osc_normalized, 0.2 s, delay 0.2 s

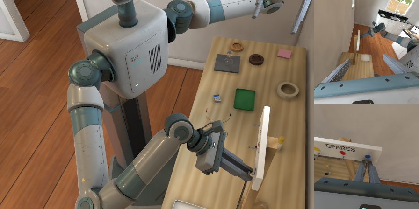R 665 -110 1236, 70 37 -61, 46 -89 0, 15. L 458 297 1450, 21 -79 -57, -82 -46 34, 128. Camera 814 -546 2057, -50 42 -76, 71 70 -7

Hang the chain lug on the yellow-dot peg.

[-0.032, -0.013, 0.009, 0.000, 0.000, 0.000, 1.00, 0.000, 0.000, 0.000, 0.000, 0.000, 0.000, -1.00]
